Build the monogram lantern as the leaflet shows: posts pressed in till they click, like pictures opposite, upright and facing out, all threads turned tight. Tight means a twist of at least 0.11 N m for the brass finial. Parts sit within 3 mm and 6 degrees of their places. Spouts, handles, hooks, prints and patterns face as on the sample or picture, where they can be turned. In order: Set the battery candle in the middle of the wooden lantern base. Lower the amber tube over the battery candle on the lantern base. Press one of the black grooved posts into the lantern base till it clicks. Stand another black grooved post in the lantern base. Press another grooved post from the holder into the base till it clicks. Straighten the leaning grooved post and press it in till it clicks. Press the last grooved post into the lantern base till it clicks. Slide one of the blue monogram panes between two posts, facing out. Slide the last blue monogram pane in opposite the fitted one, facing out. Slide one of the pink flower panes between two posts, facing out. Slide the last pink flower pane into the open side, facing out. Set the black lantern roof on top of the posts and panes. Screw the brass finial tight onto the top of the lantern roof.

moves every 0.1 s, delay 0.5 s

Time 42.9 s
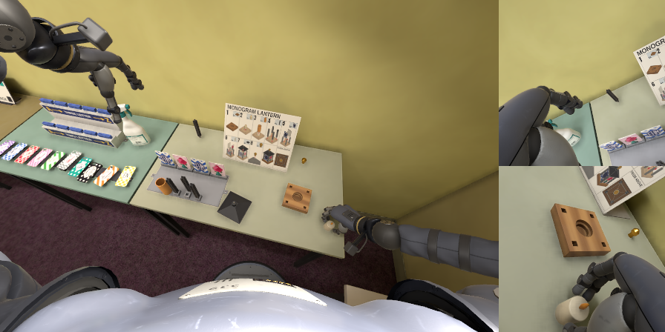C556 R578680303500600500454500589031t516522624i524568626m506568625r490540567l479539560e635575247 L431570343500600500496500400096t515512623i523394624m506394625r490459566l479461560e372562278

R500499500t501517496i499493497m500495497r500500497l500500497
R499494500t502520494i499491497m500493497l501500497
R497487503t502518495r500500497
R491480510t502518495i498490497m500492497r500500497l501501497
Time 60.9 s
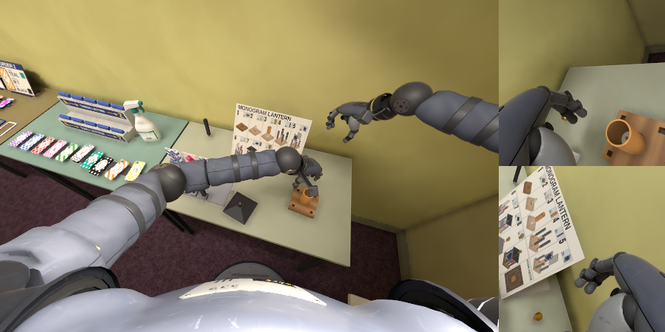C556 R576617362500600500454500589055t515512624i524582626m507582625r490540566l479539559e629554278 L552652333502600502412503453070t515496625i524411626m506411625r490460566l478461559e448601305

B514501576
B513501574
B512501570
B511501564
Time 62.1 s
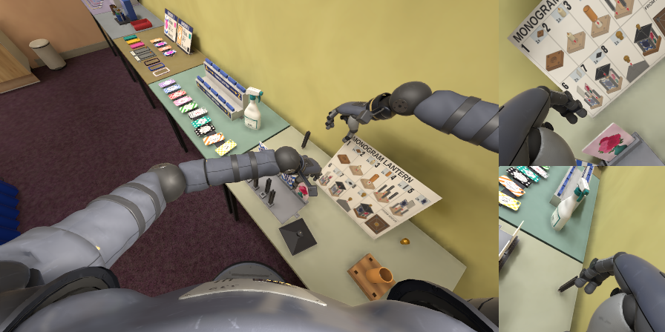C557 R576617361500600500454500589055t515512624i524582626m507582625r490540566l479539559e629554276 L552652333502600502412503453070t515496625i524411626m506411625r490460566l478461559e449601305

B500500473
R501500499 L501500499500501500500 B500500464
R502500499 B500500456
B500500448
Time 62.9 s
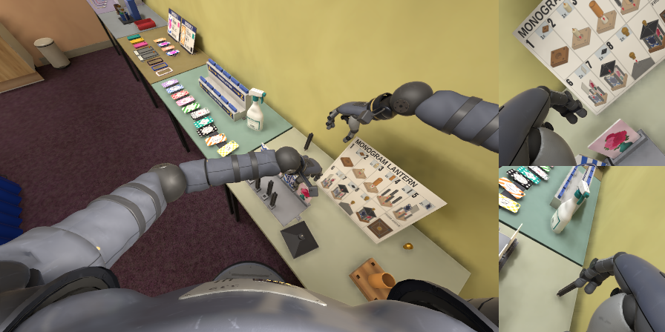C557 R576617361500600500454500589055t515512624i524582626m507582625r490540566l479539559e630554274 L552652333502600502411503454070t515496625i524411626m506411625r490460566l478461559e451601305

R501499499 B500500424
B500500422
B500500421
B500500421
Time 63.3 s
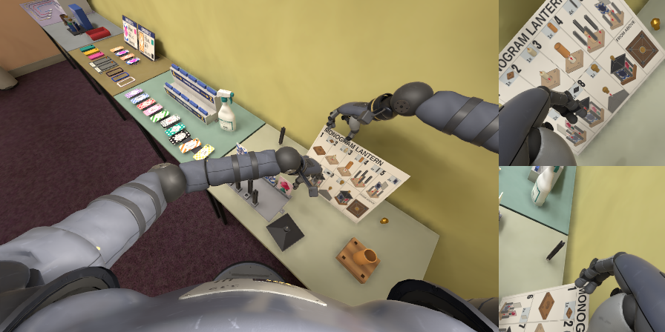C557 R576617361500600500454500589055t515512624i524582626m507582625r490540566l479539559e630554274 L552652333502600502411503454070t515496625i524411626m506411625r490460566l478461559e451601305

B500500423
B500500427
R499500500 B500500431
B500500437
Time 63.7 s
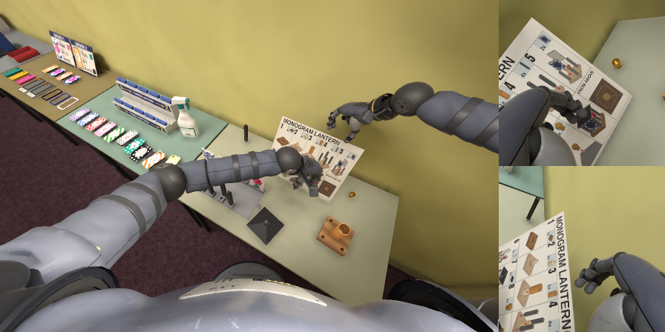C557 R577617361500600500454500589055t515512624i524582626m507582625r490540566l479539559e632554269 L552652333502600502411503454070t515496625i524411626m506411625r490460566l478461559e453601307

B500500443
B500500451
B500500459
R498500500 L498500500 B500500468
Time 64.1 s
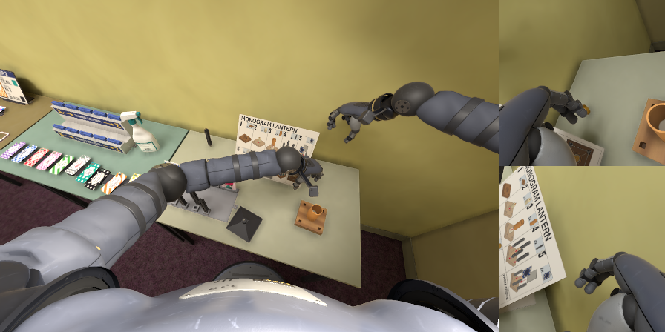C556 R577617361500600500454500589055t515512624i524582626m507582625r490540566l479539559e630554274 L552652333502600502411503454070t515496625i524411626m506411625r490460566l478461559e451601305

B500500477
B500500486
R498499501
hold
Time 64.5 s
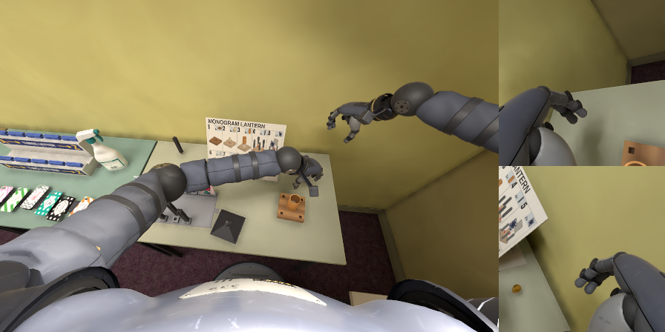C556 R576617361500600500454500589055t515512624i524582626m507582625r490540566l479539559e630554274 L552652333502600502411503454070t515496625i524411626m506411625r490460566l478461559e451601305

hold
L499499500
R500500500500499500500
hold
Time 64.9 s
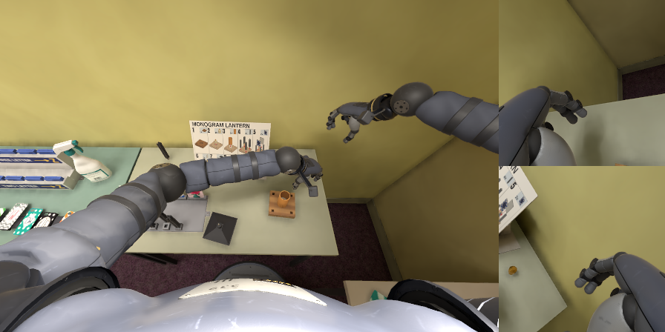C556 R576617361500600500454500589055t515512624i524582626m507582625r490540566l479539559e630554274 L552652333502600502411503454070t515496625i524411626m506411625r490460566l478461559e450601305

L500500500
hold
hold
hold
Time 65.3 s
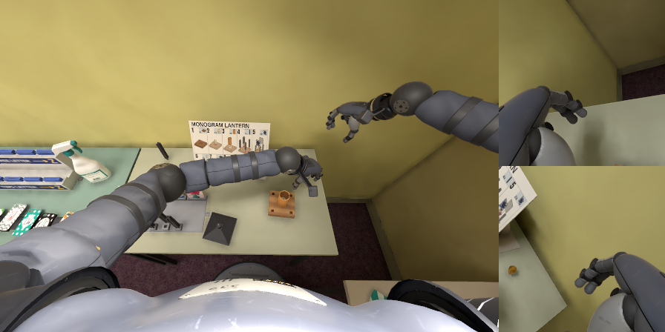C556 R576617361500600500454500589055t515512624i524582626m507582625r490540566l479539559e630554274 L552652333502600502411503454070t515496625i524411626m506411625r490460566l478461559e451601305

Lt500501500i499498500m500502499
Lt500505500i497493500m499517494
Lt500510500i494488500m499535479
Lt500513499i493487498m500538461
Lt501511499i495492498m501526462
hold
Lm501503491
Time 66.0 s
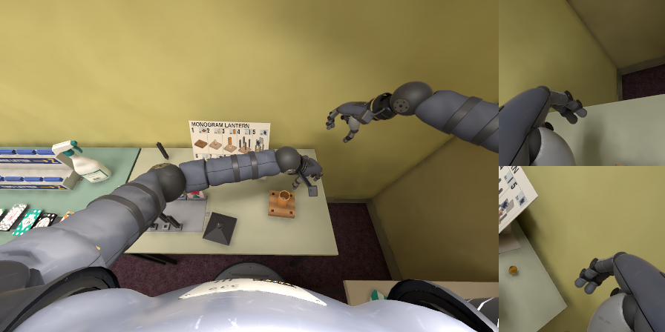C556 R576617361500600500453500589055t515512624i524582626m507582625r490540566l479539559e630554274 L552652333502600502411503454070t515496625i523411626m506411625r490460566l478461559e450601305

Lm500501494
Lt500495501i500502500m500500495
L495500499500502500500t500486501i500510501
L489499497500505500500t499485501i499512501
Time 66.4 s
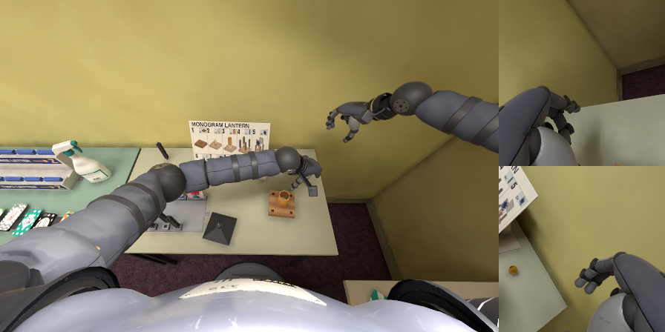C556 R576617361500600500453500589055t515512624i524582626m507582625r490540566l479539559e630554274 L552652333502600502411503454069t515510624i516398625m505454587r490460566l478461559e450601305

L479499495500510500500t500488500i500511500
L469499492500515500500t500488500i500511500
L464499491500518500500t500488500i500511500
L463499491499518500500t500494500i500511500
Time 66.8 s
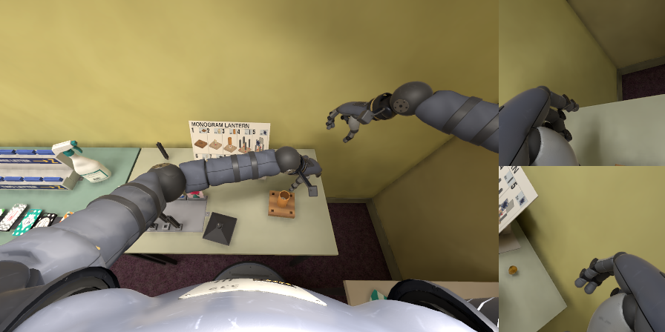C556 R576617361500600500453500589055t515512624i524582626m507582625r490540566l479539559e630554274 L552652333502600502411503454069t515511623i516396624m506457575r490460566l478461559e450601305

L463498490499518500500t500496500i500504500
L464498490499519501500t500498500i500503500
L464499490499519501500t500502500
L463499491500518500500t500496499i500507499m500500499l501500499
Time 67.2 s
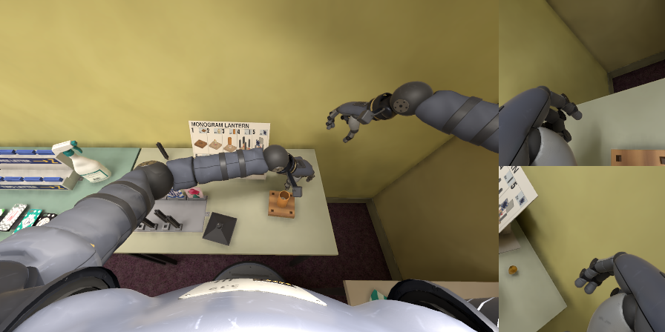C556 R576617361500600500453500589055t515512624i524582626m507582625r490540566l479539559e630554274 L541651330502600502404503471041t515491624i515414626m506457574r490460566l478461559e436598307

L463499490500518500500t500499500i500502500m500499500l501500500
L463499490499519501500t500498500i500499500
L463499491499519501500
L464499491500518500500e478490494
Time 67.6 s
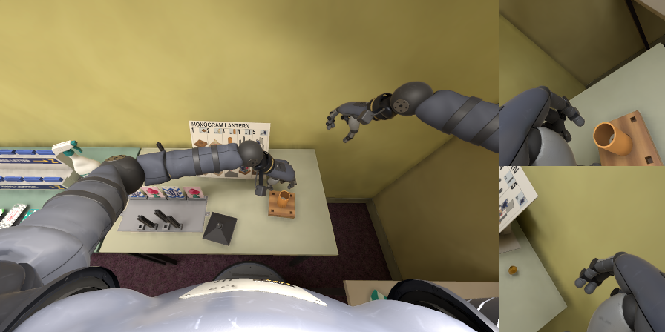C556 R576617361500600500453500589055t515512624i524582626m507582625r490540566l479539559e630554274 L525650326502600501400502499032t515485624i515421626m506457574r490460566l478461559e422593307

L464499490500518500500
L463499491500519501500
L463499491500519501500
L463499490500518501500
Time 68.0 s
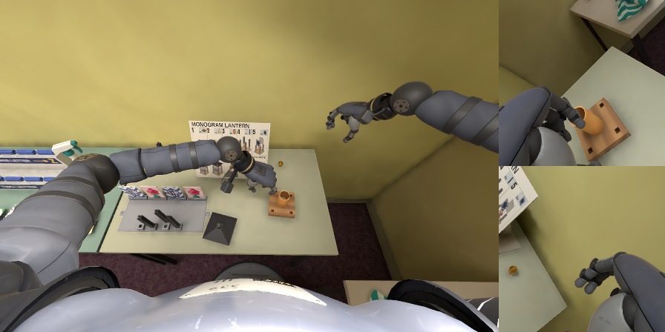C556 R576617361500600500453500589055t515512624i524582626m507582625r490540566l479539559e630554274 L511650322502600500403502523029t515484624i515424625m506456574r490460566l479461559e413591305

L464499490499518501500
L464499491499519501500
L464499491500519500500
L463499490500518500500e485489493
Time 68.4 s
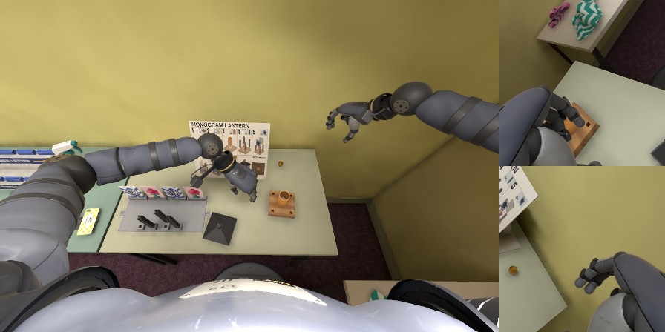C556 R576617361500600500453500589055t515512624i524582626m507582625r490540566l479539559e630554274 L494650318502600500413502549030t515484624i515423625m506456574r490460566l479461559e403587302

L463499490500518501500
L463499491500518501500
L464499491500518501500
L464499490500518501500
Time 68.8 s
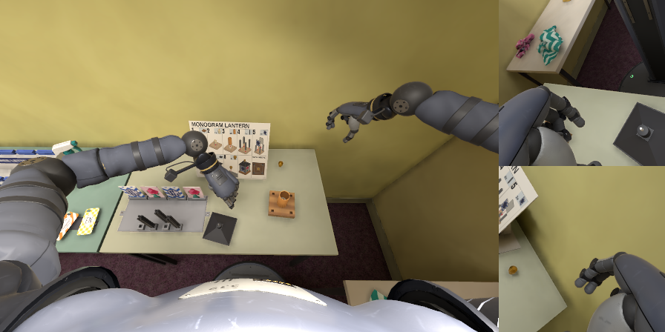C556 R576617361500600500453500589055t515512624i524582626m507582625r490540566l479539559e630554274 L476649314501600499433501574030t515484624i515423625m506456574r490460566l479461559e394583297

L464499490500518501500
L463499490500518501500
L464501491500518500500
L465503491500518500500
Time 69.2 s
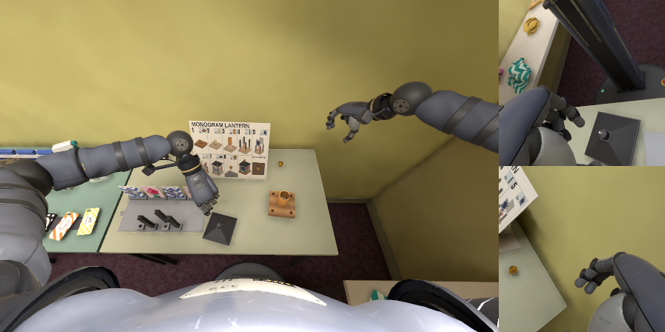C556 R576617361500600500453500589055t515512624i524582626m507582625r490540566l479539559e630554274 L461649310501600500453501588030t515484624i515423625m506456574r490460566l479461559e389580294

L472506492500514501500
L482508495500509501500
L491507498e499498500
L498503500500501500500
